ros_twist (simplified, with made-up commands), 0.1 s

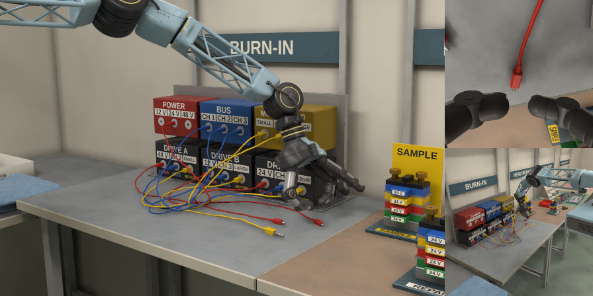R 910 -349 895, 3 -38 -92, 99 -14 9, 18, tips 0 -22 158, 30 125 157, 0 19 160, -30 125 157. Camera -127 -1266 1330, 62 76 -20, 77 -63 -3

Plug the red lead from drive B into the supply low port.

twist: {linear: {x: 0.006, y: -0.008, z: -0.067}, angular: {x: 0.00, y: 0.00, z: 0.09}}
gripper: {position: 0.017}
thumb: {thumb_x: 0.000, thumb_y: 0.000, thumb_z: 0.000}
index: {index_x: 0.000, index_y: 0.000, index_z: 0.000}
middle: {middle_x: 0.000, middle_y: 0.000, middle_z: 0.000}
ring: {ring_x: 0.000, ring_y: 0.000, ring_z: 0.000}
